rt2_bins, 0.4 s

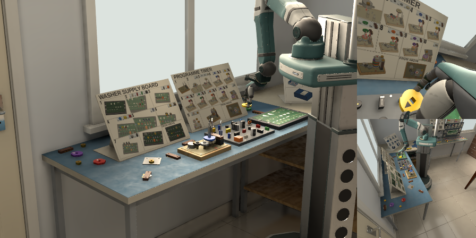R 155 -384 905, 24 -3 -97, -13 -99 0, 29, tips 15 16 124, 15 75 125, 6 45 63. Base. Camera 1108 1939 1625, -24 -92 -31, -97 25 -1

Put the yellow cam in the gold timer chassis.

0 208 163 143 128 129 185 220 128 128 128 128 128 128 128 128 128 128 128 128
